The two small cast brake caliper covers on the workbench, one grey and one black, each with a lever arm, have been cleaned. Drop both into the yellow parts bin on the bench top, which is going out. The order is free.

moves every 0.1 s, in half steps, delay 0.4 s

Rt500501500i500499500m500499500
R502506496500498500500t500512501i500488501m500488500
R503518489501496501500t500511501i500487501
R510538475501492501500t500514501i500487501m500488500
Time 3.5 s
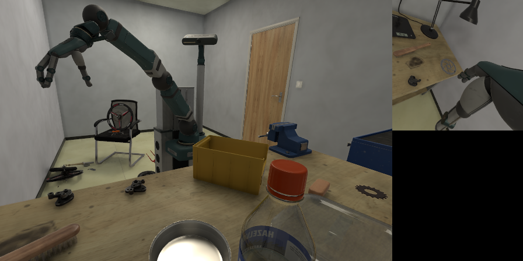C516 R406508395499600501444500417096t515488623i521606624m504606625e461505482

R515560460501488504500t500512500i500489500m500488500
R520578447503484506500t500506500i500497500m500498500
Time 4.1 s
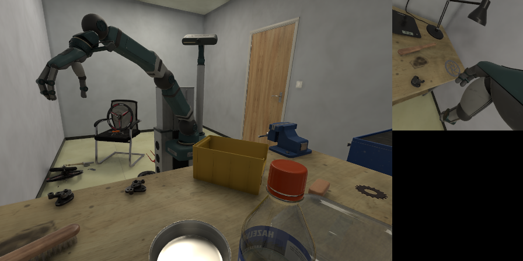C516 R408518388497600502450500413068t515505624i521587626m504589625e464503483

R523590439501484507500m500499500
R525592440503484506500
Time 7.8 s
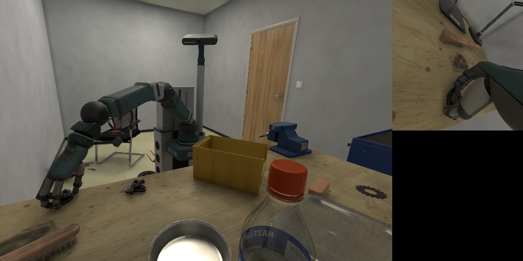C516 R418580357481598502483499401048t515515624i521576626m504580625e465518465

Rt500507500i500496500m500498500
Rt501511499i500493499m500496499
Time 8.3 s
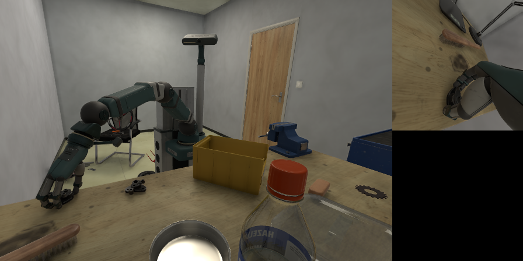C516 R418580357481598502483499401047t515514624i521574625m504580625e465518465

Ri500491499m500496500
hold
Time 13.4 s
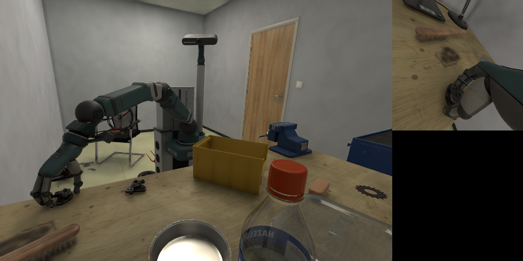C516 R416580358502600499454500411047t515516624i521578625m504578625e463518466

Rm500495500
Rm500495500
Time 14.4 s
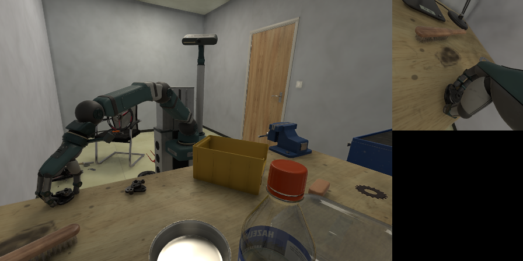C516 R416580358502600499454500411039t515516625i521577625m504564626e463518466

hold
Rt500508499
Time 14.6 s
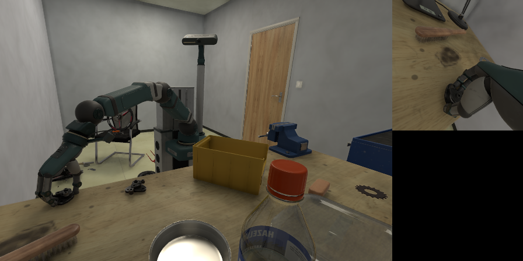C516 R416580358502600499454500411036t516519625i521575625m504566626e463518466

hold
R501498501
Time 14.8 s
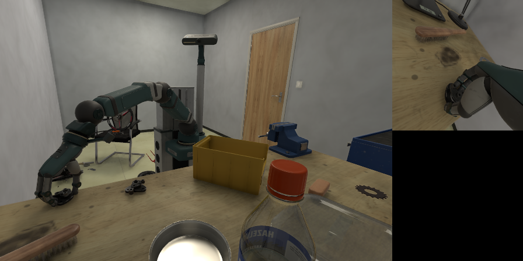C516 R416580358502600499454500411035t515520624i521574625m504566626e463518466

R504486502
R511470503500498500500
R524446508
R537426515500496500500
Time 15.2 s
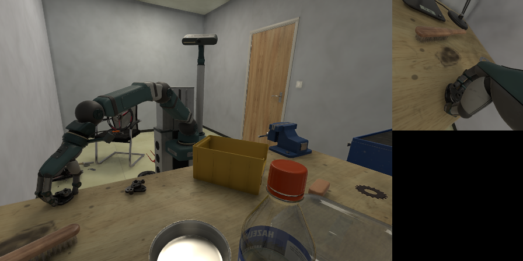C516 R416580358502600499454500411035t515519624i521573625m504565626e463518466

R550412520500494500500t500509499m500494498
R561410523501492499500t500510499i500497500
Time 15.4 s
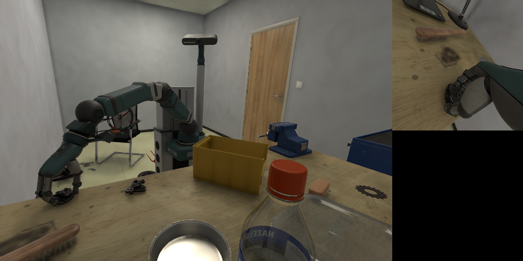C516 R416580358502600499454500411035t515519624i521573625m504565626e463518466

R572420527503490500500t500511498i500496499
R583432530503488500500
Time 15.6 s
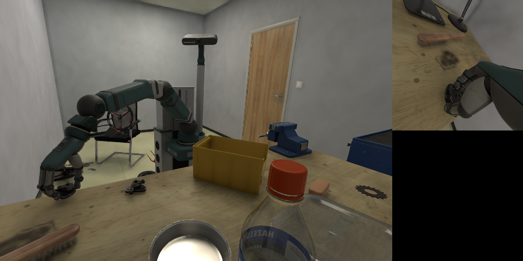C516 R418574359502600499455500411033t515520624i521572625m504565626e464515467

R592444533501486499500
R599456535501486499500i500496500m500493497
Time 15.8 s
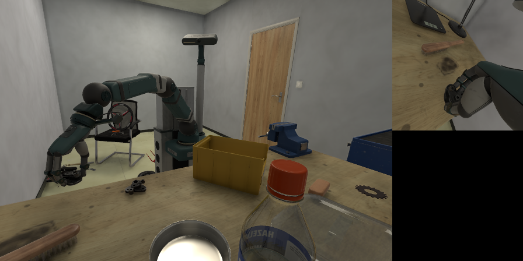C516 R423565361502600499457499410033t516520624i521572625m504565626e467511471

R603464537501484499500
R604470538500484500500
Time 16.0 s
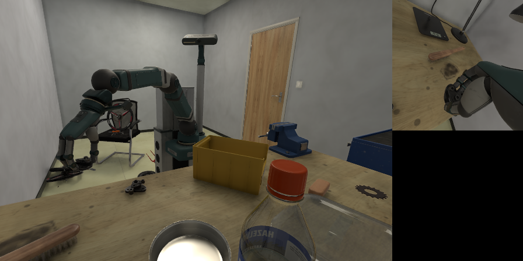C516 R431556364502600499460500408033t516521624i521572625m504565626e471506475

R604476538500482500500
R607480538503480500500
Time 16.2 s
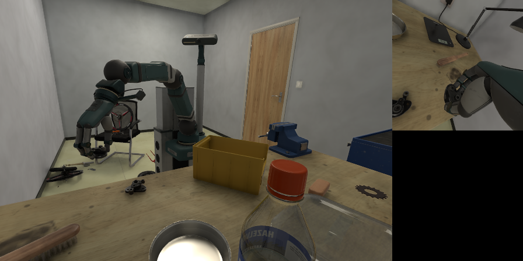C516 R440550368502600500465501406032t516521624i521572625m504565626e475501480

R608486537503480500500
R610488539501480501500
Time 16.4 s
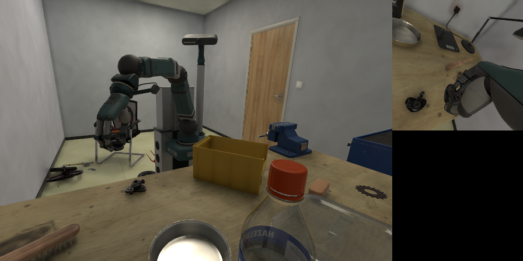C516 R451546372502600500470501405032t516521624i521572625m504565626e480497486

R610492539501478501500
R610496539501476501500
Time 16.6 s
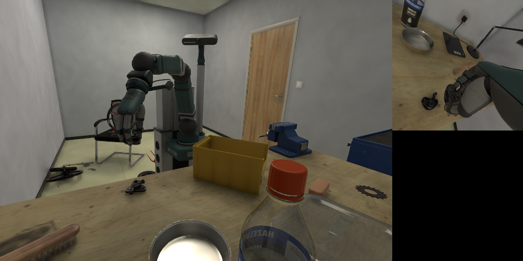C516 R462543376501600500476500403032t516521624i521572625m504565626e484494492

R610500539501474501500
R610500541501474501500
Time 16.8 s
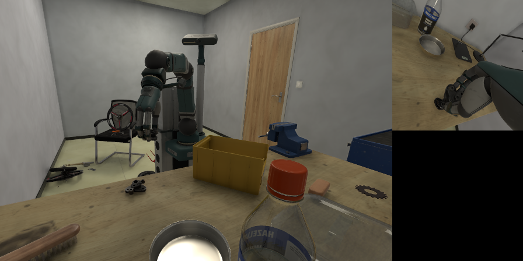C516 R473542380501600501484501401032t516521624i521572625m504565626e487491497

R610506541500474503500
R607512541500472503500
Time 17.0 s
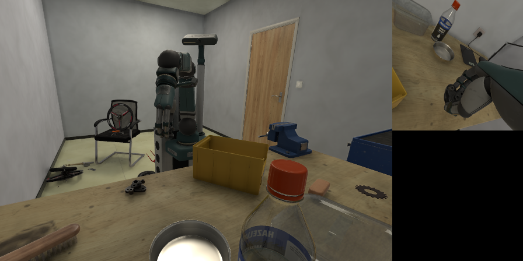C516 R484541385500600501492501400032t516521624i521572625m504565626e489490502

R594520536500476503500
R576526528500482500500
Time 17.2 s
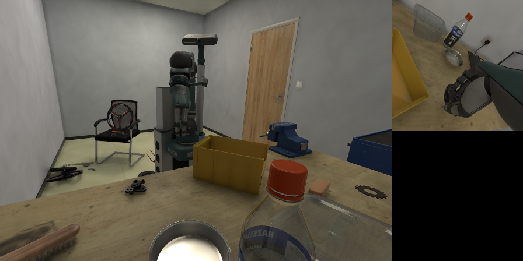C516 R495541389499600501502501400032t516521624i521572625m504565626e491489506

R551526518500488500500
R531518510500492500500
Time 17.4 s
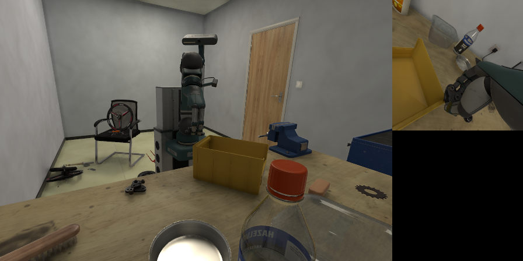C516 R506541394498600501512501401032t516521624i521572625m504565625e493488510

R515508505
R507504502
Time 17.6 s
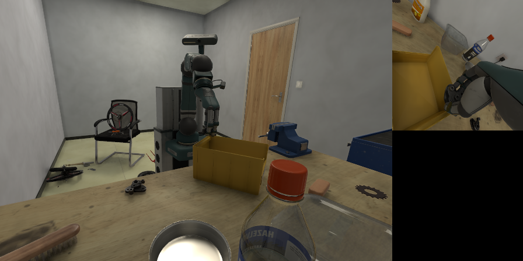C516 R516543398496600500521501402032t516521624i521572625m504565625e493487513

hold
hold
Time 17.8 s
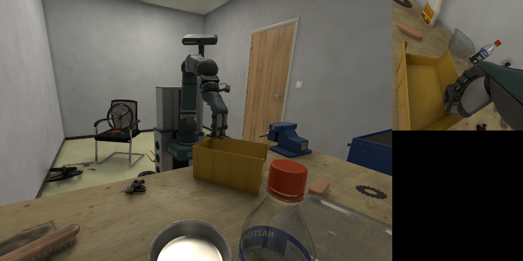C516 R522546400496600500526501403032t516521624i521572625m504565625e494487513

R507506502
R514518504501498499500t499510498
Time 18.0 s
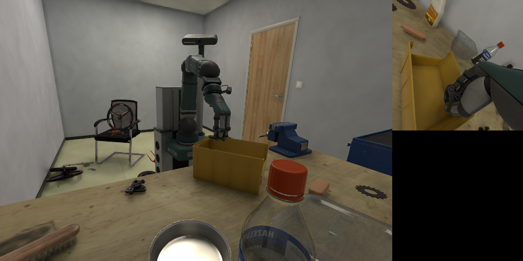C516 R523548401496600500527501404032t516521624i521572625m504565625e494487514

R520540504503496500500
R522558504503496500500
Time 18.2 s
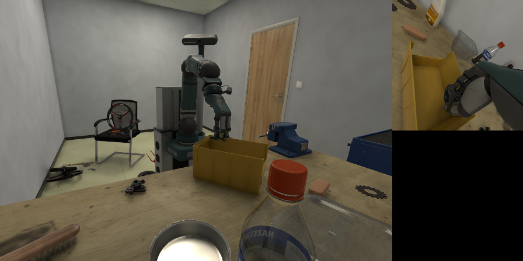C516 R524548401496600500527501404032t516521624i521572625m504565625e494487514

R518574502503500497500
R514578501503502497500
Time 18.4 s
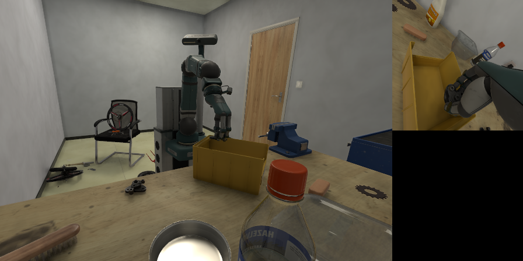C516 R524548401497600500527501404032t516521624i521572625m504565625e494487513

R510574499503504497500
R504564499504506496500
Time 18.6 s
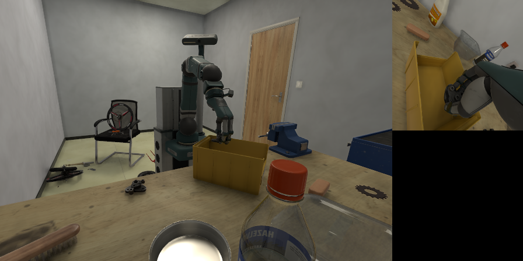C516 R526552401496600501529502404033t515521624i521572625m504565625e495487513

R503548500502506496500
R500538500500504497500t499508498i500497499m500495498
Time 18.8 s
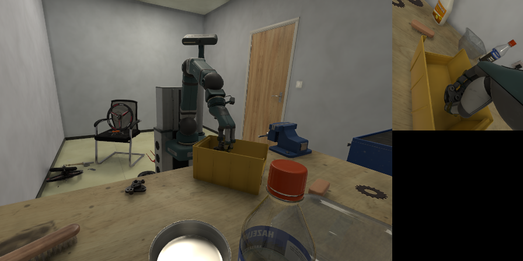C516 R528560402497600502529503404033t515520624i521572625m504565625e495488511

R500526500500504497500t500503500i500499500m500498500
R500516500t500499500i500501500m500501500
